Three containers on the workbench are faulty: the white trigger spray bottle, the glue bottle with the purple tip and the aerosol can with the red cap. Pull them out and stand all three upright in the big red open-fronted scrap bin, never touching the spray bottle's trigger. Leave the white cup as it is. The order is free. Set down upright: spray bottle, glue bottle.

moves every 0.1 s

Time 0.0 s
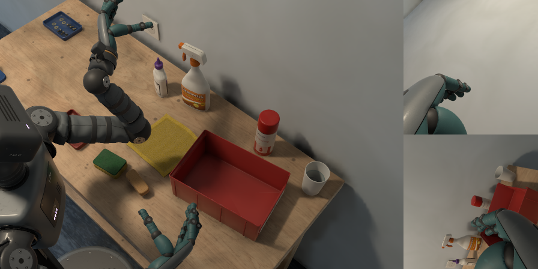C555 R481715351474486596587539529096t515488623i521606624m504606625r487607622l472604602e439771297 L456680476575495566564530430096t515512623i521394624m504394625r487393622l472396602e451755435

R499500500 L499500500r500501500
L508501499499502501500t500496501i500505501m500505500r500505500l500503502e498503505
L522503498499504502500r500505500e495504510
L534510496498507504500t500496501m500505500r500504500l500503502e495510502
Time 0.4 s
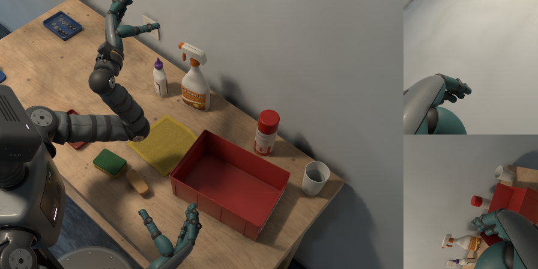C555 R481715351475486596587540529096t515488623i521606624m504606625r487607622l472604602e439771297 L463682475577498563561531427094t515508624i521399625m504398625r488398622l472398604e450756437

L541518493496511505500t500493501i500503500m500501500e495514495
R498499500 L541525491496513506500t500499500i500501500m500501500e492517498
L538531489496514507500i500499500e489520500
L534535489495515508500e489521496
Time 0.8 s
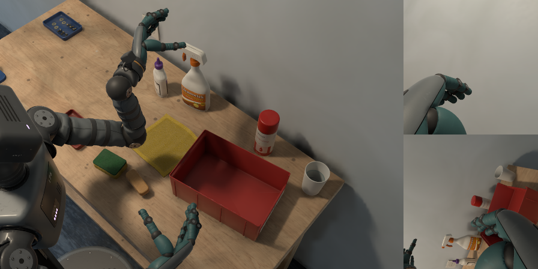C555 R481715351475486596587540529096t515488623i521606624m504606625r487607622l472604602e439771297 L482694470588510546541531414092t515506624i521400625m504400625r488399622l472399604e447763436

L532536488494516508500e488519498
L530535489494516509500e487516505
L528535491494516509500e487515504
L527536492494515509500e488515498
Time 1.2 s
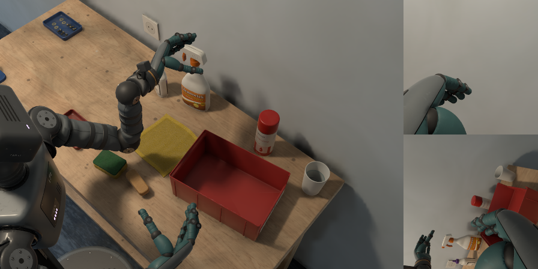C555 R481715351475486596587540529096t515488623i521606624m504606625r487607622l472604602e439771296 L496711465594526522515526405092t515507624i521399625m504400625r488399622l472399604e441771436

L527537492494515510500e490513495
L528537490493515510500e491511497
L530537486493514509500e491509503
L531537485494514508500e490508506
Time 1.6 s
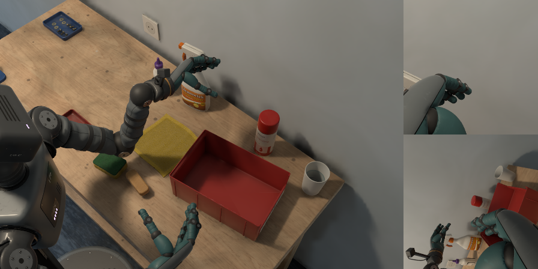C555 R481715351475486596587540529096t515488623i521606624m504606625r487607622l472604602e439771297 L510729458591540497490517402092t515507624i521399625m504400625r488399622l472399604e437776436

L531538487494515507500e491507503
L527538497495516507500
L521539511495517507500
L517539524496516506500
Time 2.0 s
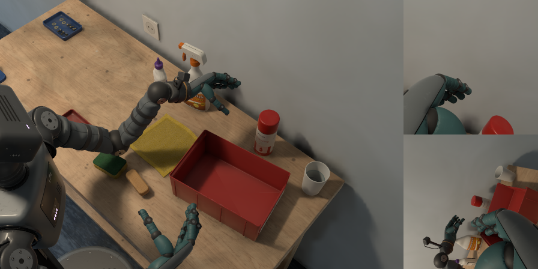C555 R481715351475486596587539529096t515488623i521606624m504606625r487607622l472604602e439771297 L521747458582549471464506407092t515507624i521399625m504400625r488399622l472399604e432779439

L515539532497515505500
L517535528497512504500
L520531515498508503500
L516520505500504501500
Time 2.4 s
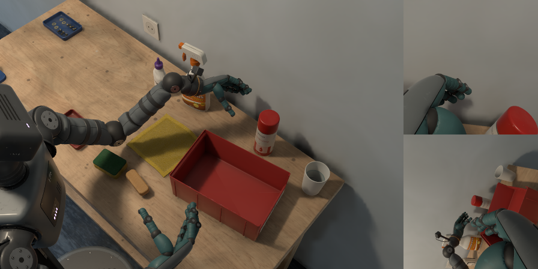C555 R481715351475486596587540529096t515488623i521606624m504606625r487607622l472604602e439771297 L529763467573552456449499414092t515507624i521399625m504400625r488399622l472399604e429777447

L507507500
hold
hold
L498499500500500500500
L499499500
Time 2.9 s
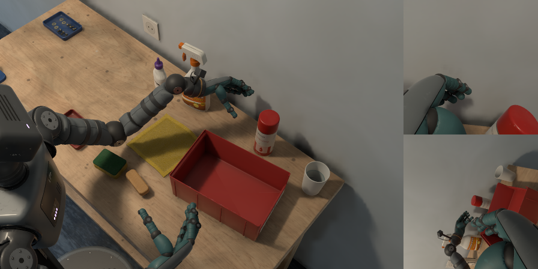C555 R481715351475486596587539529096t515488623i521606624m504606625r487607622l472604602e439771296 L530763467573552456449500414092t515507624i521399625m504400625r488399622l472399604e429777447

Le500498504
Le496496512
Le492494519
Le491492522
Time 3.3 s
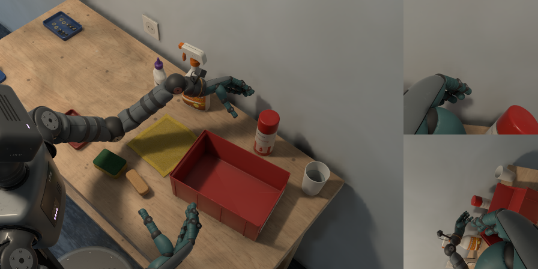C555 R481715351475486596587540529096t515488623i521606624m504606625r487607622l472604602e439771296 L531763467573552456449500414092t515507624i521399625m504400625r488399622l472399604e427776451

Le491490521
Le493490518
hold
hold
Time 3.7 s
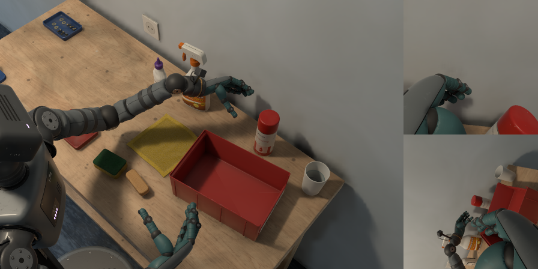C555 R481715351475486596587539529096t515488623i521606624m504606625r487607622l472604602e439771296 L530764467573552456449500414092t515507624i521399625m504400625r488399622l472399604e424773459

L501500497
L509506489
L518513481
L526519477
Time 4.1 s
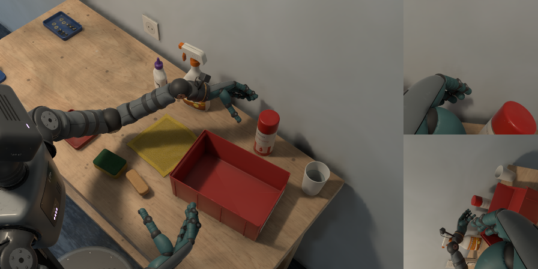C555 R481715351475486596587540529096t515488623i521606624m504606625r487607622l472604602e439771297 L535767463573552456449500414092t515507624i521399625m504400625r488399622l472399604e427773455

L530521476t500496500i500503500m500503500r500503500l500502501
L527520479t500494500i500505500m500505500r500505500l500503502
L523516484i500505500m500505500r500505500
L517512488t500495500i500505500m500505500r500505500l501504502
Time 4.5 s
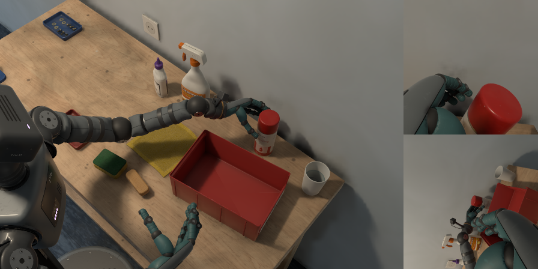C555 R481715351475486596587540529096t515488623i521606624m504606625r487607622l472604602e439771296 L548776454573552456449500414082t515501624i521404625m504404625r488404622l472403606e435772446

L511509491i500502500m500501500r500504500l500503501
L505504496t500487501i500506501m500503500l500502501
Lt500496500i500502500m500501500
Lt500502500m500502500
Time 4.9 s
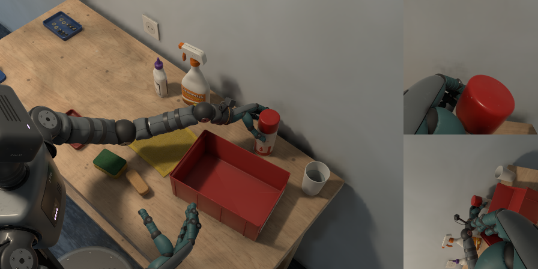C555 R481715351475486596587539529096t515488623i521606624m504606625r487607622l472604602e439771296 L551778451573552456449500414070t516493625i521410626m504407625r488407622l472406607e438771444

Lt499504499i500500499m500503500r500503500l500501500
Li500504500m500505500r500505500l500504502
Li500505500m500505500r500505500
Li500505500m500505500r500505500l500508501
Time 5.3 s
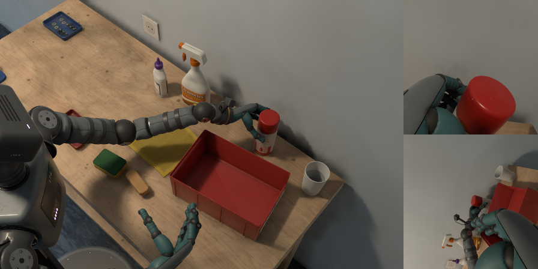C555 R481715351475486596587540529096t515488623i521606624m504606625r487607622l472604602e439771296 L551778452573552456449500414070t515497624i521413625m504412625r488412622l472409609e438771444

Li500505500m500505500r500505500
Li500505500m500505500r500505500l500505500
Li500505500m500505500r500505500l500505500
Li500505500m500505500r500505500l500505500
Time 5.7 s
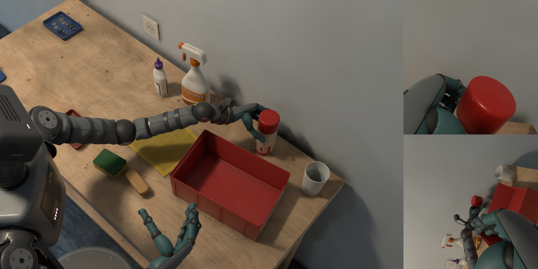C555 R481715351475486596587540529096t515488623i521606624m504606625r487607622l472604602e439771296 L551778452573552456449500414064t515497624i521418625m504418625r488418622l472418609e438771444

Lt500494501i500501500m500501500r500505500
Lt501484500i500505499m500502499
Lt501474499i500509499m500504499r500503500
Lt501471497i500513498m500507498r500504499
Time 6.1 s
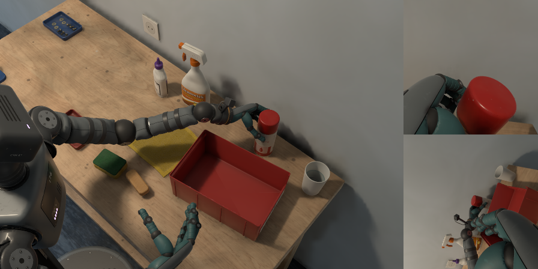C555 R481715351474486596587539529096t515488623i521606624m504606625r487607622l472604602e439771296 L551778451573552456449500414060t515494624i521420625m504419625r488421622l472421609e438771444

Lt501473497m500507499
Lt500472497i499515498m500509499l500501500
hold
Ll500501500
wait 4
L497499501
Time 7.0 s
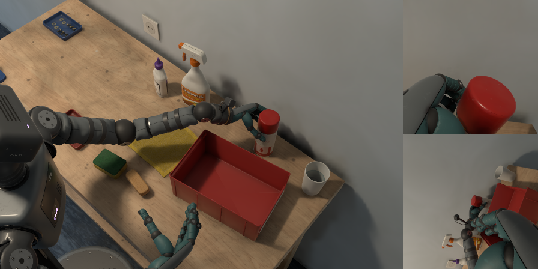C555 R481715351475486596587539529096t515488623i521606624m504606625r487607622l472604602e439771296 L551778451573552456449500414059t516494625i521421625m504419625r487421621l472422609e438771444

hold
hold
Lt499472496i500514498
hold
L499496500
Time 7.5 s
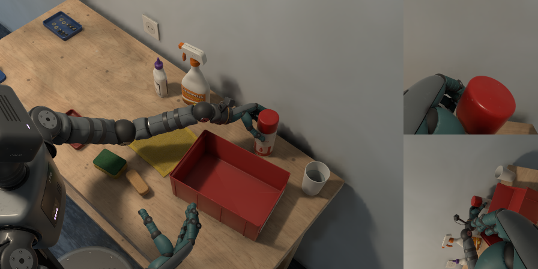C555 R481715351474486596587539529096t515488623i521606624m504606625r487607622l472604602e439771296 L551778452573552456449500414059t515494624i521420625m504419625r487421621l472422609e437771444

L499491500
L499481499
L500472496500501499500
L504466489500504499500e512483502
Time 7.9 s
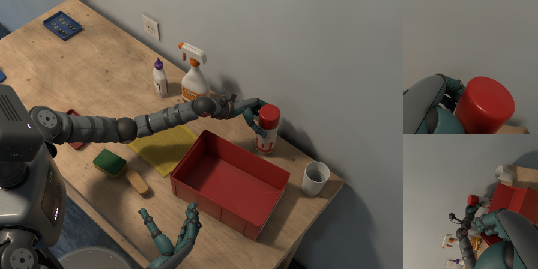C555 R481715351474486596587539529096t515488623i521606624m504606625r487607622l472604602e439771296 L552770451573552455448500415059t514494624i521421625m504419625r487421621l472422609e439769444

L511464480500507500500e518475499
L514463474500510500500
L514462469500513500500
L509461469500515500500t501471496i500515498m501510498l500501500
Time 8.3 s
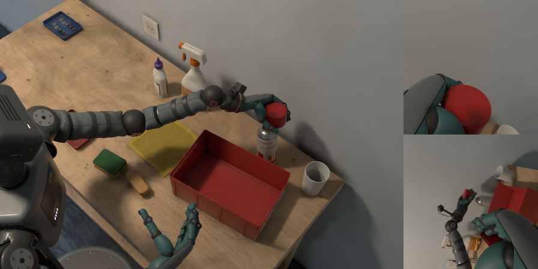C555 R481715351475486596587540529096t515488623i521606624m504606625r487607622l472604602e439771296 L558753438564552443434500425042t513484624i521427624m504427624r488424621l472422609e447758443

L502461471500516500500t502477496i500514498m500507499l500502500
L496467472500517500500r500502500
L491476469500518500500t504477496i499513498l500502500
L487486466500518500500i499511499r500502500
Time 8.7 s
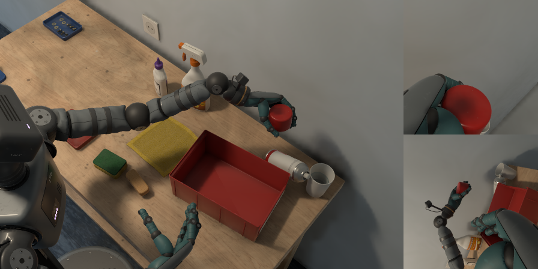C555 R481715351475486596587540529096t515488623i521606624m504606625r487607622l472604602e439771296 L555740424547552429416500445039t512484624i521428624m504431624r488426621l472424609e452747441

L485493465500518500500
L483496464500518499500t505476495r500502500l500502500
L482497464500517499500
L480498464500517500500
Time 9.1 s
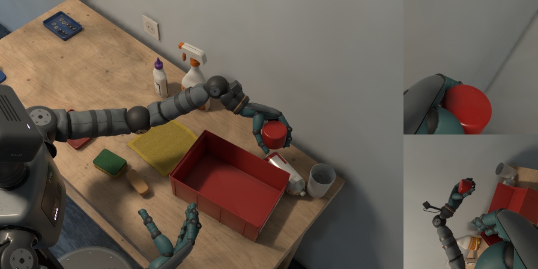C555 R481715351474486596587540529096t515488623i521606624m504606625r487607622l472604602e439771296 L548739408527552419405501469039t513484624i521427625m504432624r488428621l472426609e453748438

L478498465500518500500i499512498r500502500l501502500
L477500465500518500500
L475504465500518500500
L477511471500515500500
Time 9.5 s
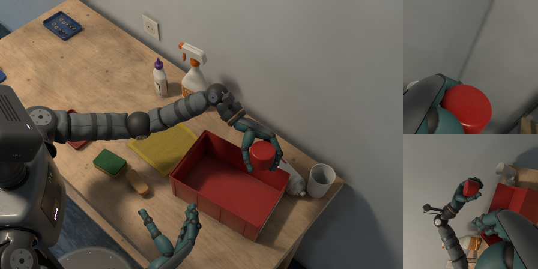C555 R481715351474486596587539529096t515488623i521606624m504606625r487607622l472604602e439771296 L537740392504552415400501496039t513484624i521428624m504432624r488430621l473428609e453750435

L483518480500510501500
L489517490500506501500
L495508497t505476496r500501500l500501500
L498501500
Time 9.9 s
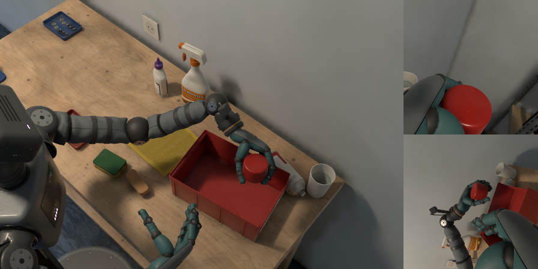C555 R481715351474486596587540529096t515488623i521606624m504606625r487607622l472604602e439771296 L533745388497552415400500504039t514484624i521428624m504432624r488431621l473429609e452754433

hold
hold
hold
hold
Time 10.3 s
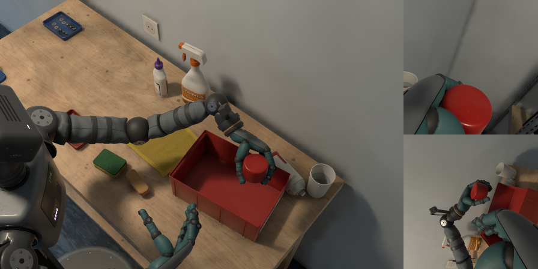C555 R481715351475486596587539529096t515488623i521606624m504606625r487607622l472604602e439771296 L533745388497552415400500504039t514484624i521428624m504432624r488431621l473429609e452754433

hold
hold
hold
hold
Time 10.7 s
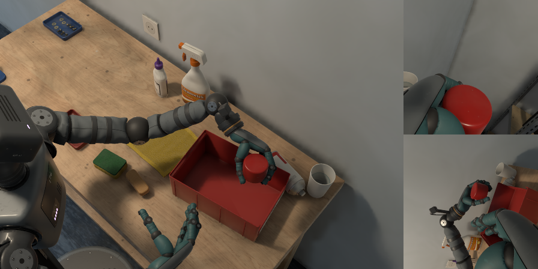C555 R481715351475486596587539529096t515488623i521606624m504606625r487607622l472604602e439771296 L533745388497552415400500504039t514484624i521428624m504432624r488431621l473429609e452754433

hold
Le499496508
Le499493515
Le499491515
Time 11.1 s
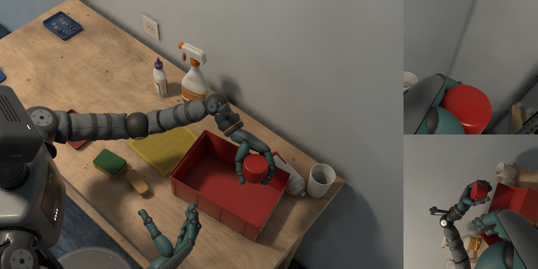C555 R481715351475486596587539529096t515488623i521606624m504606625r487607622l472604602e439771296 L533745387497552415400500504039t514484624i521428624m504432624r488431621l473429609e451753437

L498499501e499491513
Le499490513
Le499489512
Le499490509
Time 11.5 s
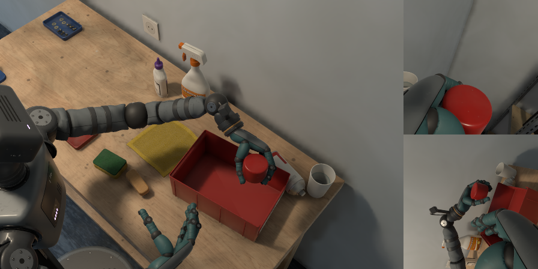C555 R481715351475486596587540529096t515488623i521606624m504606625r487607622l472604602e439771296 L533745388497552415400500504039t514484624i521428624m504432624r488431621l473429609e450749443

hold
hold
L498510501501500499500
L496521502503501499500
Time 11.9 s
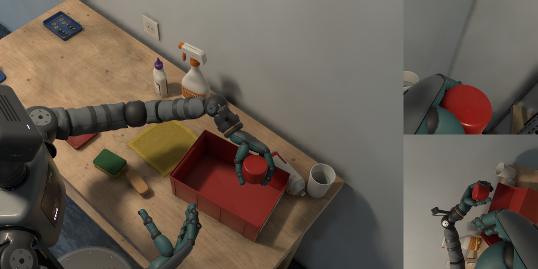C555 R481715351475486596587539529096t515488623i521606624m504606625r487607622l472604602e439771296 L533749388497553415400500504039t514484624i521428624m504432624r488431621l473429609e450749445

L493530506507503500500
L490535509511504499500
L488537510513505498500
L487537511515505498500
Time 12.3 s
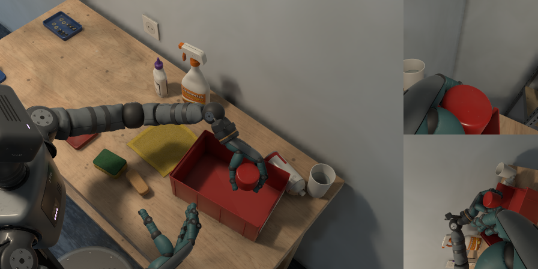C555 R481715351474486596587540529096t515488623i521606624m504606625r487607622l472604602e439771296 L529765392493567426401501510039t514484624i521428624m504432624r488431621l473429609e447754447

L488537511515505499500
L489539509513504499500
L492539506508503499500
L495536502504502499500
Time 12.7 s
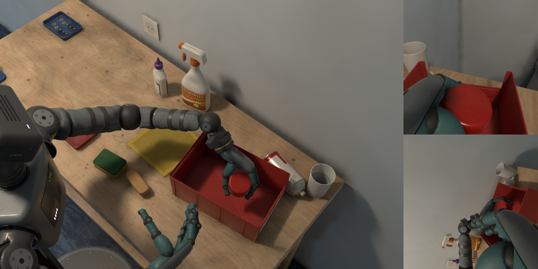C555 R481715351475486596587539529096t515488623i521606624m504606625r487607622l472604602e439771296 L525783396490578438401501516039t514484624i521428624m504432624r488431621l473429609e443758449

L498532500e498509496
L499528500
L499522500
L499517500
